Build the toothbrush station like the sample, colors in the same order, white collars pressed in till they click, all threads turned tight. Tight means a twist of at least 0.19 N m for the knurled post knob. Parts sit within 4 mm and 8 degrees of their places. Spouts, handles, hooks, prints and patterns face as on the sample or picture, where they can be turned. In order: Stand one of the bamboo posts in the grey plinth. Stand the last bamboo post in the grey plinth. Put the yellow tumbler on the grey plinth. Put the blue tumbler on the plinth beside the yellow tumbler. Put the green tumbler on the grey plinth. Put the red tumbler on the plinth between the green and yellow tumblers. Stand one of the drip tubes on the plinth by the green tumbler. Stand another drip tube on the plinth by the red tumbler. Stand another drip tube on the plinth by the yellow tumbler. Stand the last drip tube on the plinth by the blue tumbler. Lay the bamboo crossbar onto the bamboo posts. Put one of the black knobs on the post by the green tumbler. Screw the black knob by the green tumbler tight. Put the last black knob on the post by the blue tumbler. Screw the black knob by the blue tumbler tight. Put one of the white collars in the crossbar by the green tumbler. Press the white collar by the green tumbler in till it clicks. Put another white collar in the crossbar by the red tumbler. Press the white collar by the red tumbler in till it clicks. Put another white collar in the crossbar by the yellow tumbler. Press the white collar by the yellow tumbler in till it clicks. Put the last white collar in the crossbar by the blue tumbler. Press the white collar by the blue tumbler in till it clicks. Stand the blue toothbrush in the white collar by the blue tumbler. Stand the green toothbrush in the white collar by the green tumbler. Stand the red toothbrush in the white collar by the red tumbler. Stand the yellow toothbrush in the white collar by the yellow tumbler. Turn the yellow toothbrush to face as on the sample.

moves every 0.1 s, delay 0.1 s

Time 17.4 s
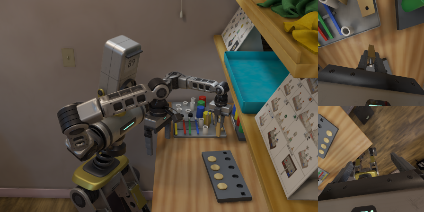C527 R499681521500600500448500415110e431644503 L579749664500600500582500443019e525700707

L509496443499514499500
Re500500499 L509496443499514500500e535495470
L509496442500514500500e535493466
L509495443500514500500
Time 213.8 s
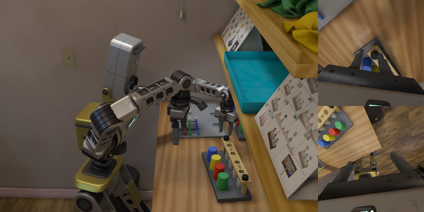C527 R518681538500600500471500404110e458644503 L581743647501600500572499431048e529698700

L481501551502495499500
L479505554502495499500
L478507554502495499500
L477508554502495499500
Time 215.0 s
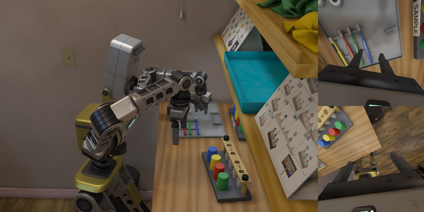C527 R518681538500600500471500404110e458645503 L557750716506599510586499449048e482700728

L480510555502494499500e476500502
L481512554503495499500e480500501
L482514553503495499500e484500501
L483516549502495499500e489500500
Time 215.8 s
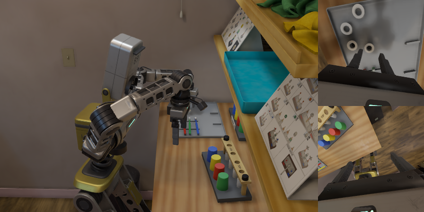C527 R518681538500600500471500404110e458644503 L545763755507599516592500461048e472700729

L500507501
L500502500
hold
hold
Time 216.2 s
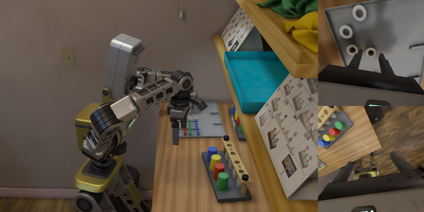C527 R518681538500600500471500404110e458644503 L545766756507598516592500461048e472701729

L501506499
L501512499
L501512499
L500509500500500500480
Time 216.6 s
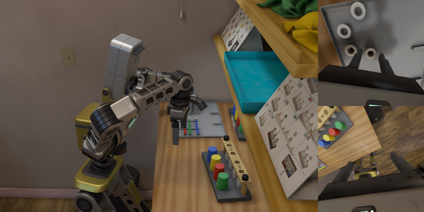C527 R518681538500600500471500404110e458644503 L545770755507598516592500461048e473701729

L500505500
L500503500
hold
L499503500500500500495
hold
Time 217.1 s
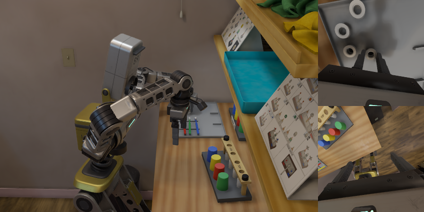C527 R518681538500600500471500404110e458644503 L545771755507598516592500461032e473700729

hold
L500499499
L500494496500501501500
L503486489500503500500
L505481480500505500500
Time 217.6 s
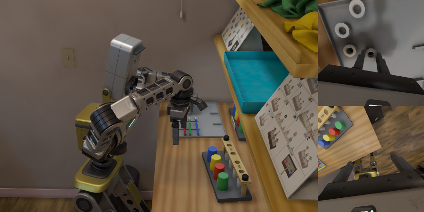C527 R518681538500600500471500404110e458644503 L545769754507598516592500460032e472700729

L508479467500508500500e496501501
L511479457500511500500e498502500
L512478451500513500500e502502501
L511477448500513500500
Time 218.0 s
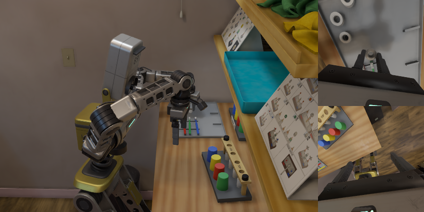C527 R518681538500600500471500404110e458644503 L548760739510598516586500448032e471700729

L511476448499513500500
L511475448499514501500
L511474449500514501500
L510474449500513500500
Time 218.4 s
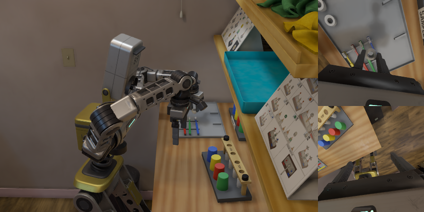C527 R518681538500600500471500404110e458644503 L552749717512598513574500432032e477700728

L510473449499513500500
L510474449499513500500
L510476448500513500500
L509478447500513500500
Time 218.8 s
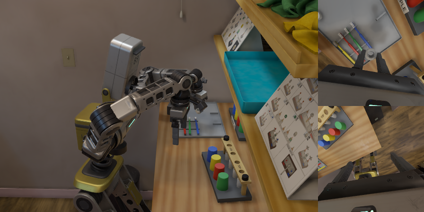C527 R518681538500600500471500404110e458644503 L555738695514598511559500420032e490699726

L509481447500514500500
L509485448500514500500
L508490454499512500500
L506494460499510500500e528494485
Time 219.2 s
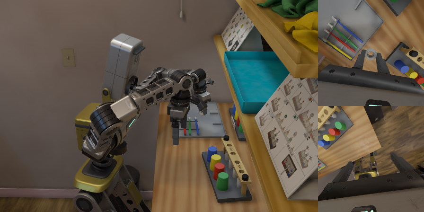C527 R518681538500600500471500404110e458644503 L558731672516598508542500409032e506698720

L506498461500510500500e528493484
L507499457500511500500
L508503451500512500500
L508507446499513500500
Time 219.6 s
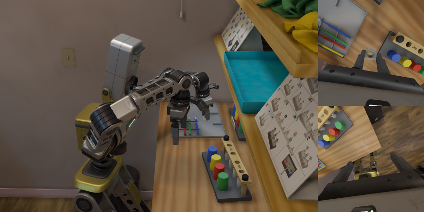C527 R518681538500600500471500404110e458644503 L560730654517598505527500404032e519696711

L508511443499514500500
L507513443500515500500
L508516444500515500500e531501462
L508517445499514500500e527500461
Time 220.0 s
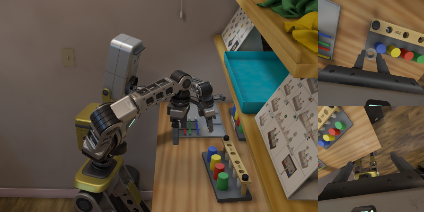C527 R518681538500600500471500404110e458644503 L562734630518598502507501400032e533696694

L509518445499514499500e524503460
L510518445500514499500
L512516445500514500500
L515514446499514500500
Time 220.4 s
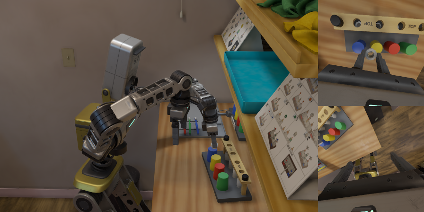C527 R518681538500600500471500404110e458645503 L565742606517598498486501401032e542698675

L519509448499515499500
L523503451499514499500
L529494460500513500500
L534487469500512500500
